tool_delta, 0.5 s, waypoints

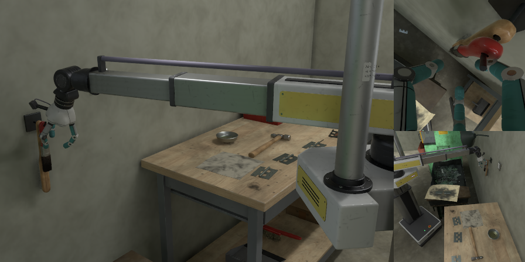R -487 472 1298, -37 90 21, 48 -1 88, 58, tips 0 -37 146, 32 19 146, -32 19 147. Camera 722, -1 33 95, 100 2 0

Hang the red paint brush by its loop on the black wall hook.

R429484466500500500500t500500500i500500500m500500500
